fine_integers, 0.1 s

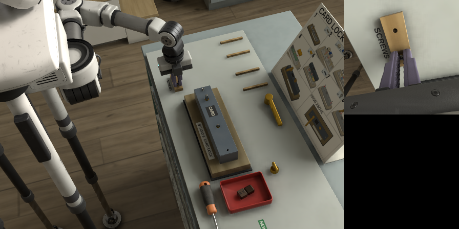R 543 157 888, 0 0 -100, 100 0 0, 8. Base. Camera 374 -911 2013, 8 64 -77, 97 -24 -10
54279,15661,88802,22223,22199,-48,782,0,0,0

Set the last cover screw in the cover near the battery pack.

54334,15615,91152,22227,22208,-80,0,-16,-6,1
